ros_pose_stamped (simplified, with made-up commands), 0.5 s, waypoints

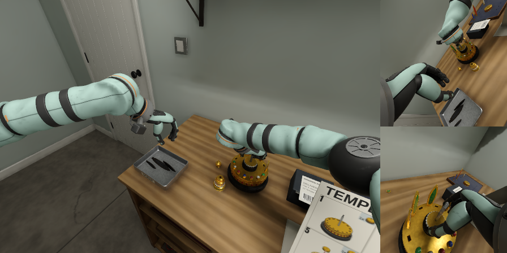R 614 -83 127, 37 0 -93, 2 -100 0, 41, tips 13 3 104, 13 77 105, 5 36 63. L 478 199 272, 0 0 -100, -82 57 0, 19, tips 13 -23 105, 20 -56 105, 5 -56 106. Base. Head 15 31. Camera 131 25 597, 78 22 -59, 26 -97 -2
right_pose: {position: {x: 0.6140, y: -0.0834, z: 0.1272}, orientation: {x: 0.982, y: 0.008, z: 0.190, w: 0.000}}
right_gripper: {position: 0.0414}
right_thumb: {thumb_x: 0.0129, thumb_y: 0.0026, thumb_z: 0.1044}
right_index: {index_x: 0.0130, index_y: 0.0768, index_z: 0.1054}
right_middle: {middle_x: 0.0053, middle_y: 0.0363, middle_z: 0.0625}
left_pose: {position: {x: 0.4782, y: 0.1992, z: 0.2722}, orientation: {x: -0.464, y: 0.886, z: 0.001, w: 0.001}}
left_gripper: {position: 0.0195}
left_thumb: {thumb_x: 0.0127, thumb_y: -0.0235, thumb_z: 0.1047}
left_index: {index_x: 0.0204, index_y: -0.0556, index_z: 0.1051}
left_middle: {middle_x: 0.0054, middle_y: -0.0555, middle_z: 0.1055}
base: {forward: 0.0000, left: 0.0000, turn_left: 0.000}
head: {pan: 0.261, tilt: 0.539}

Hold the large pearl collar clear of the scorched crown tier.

right_pose: {position: {x: 0.6138, y: -0.0836, z: 0.0961}, orientation: {x: 0.982, y: 0.008, z: 0.190, w: -0.001}}
right_thumb: {thumb_x: 0.0130, thumb_y: 0.0024, thumb_z: 0.1044}
right_index: {index_x: 0.0129, index_y: 0.0771, index_z: 0.1055}
right_middle: {middle_x: 0.0053, middle_y: 0.0363, middle_z: 0.0624}
left_pose: {position: {x: 0.4784, y: 0.1993, z: 0.2721}, orientation: {x: -0.464, y: 0.886, z: 0.001, w: 0.001}}
left_gripper: {position: 0.0194}
left_thumb: {thumb_x: 0.0127, thumb_y: -0.0233, thumb_z: 0.1048}
base: {forward: 0.0000, left: 0.0001, turn_left: 0.000}
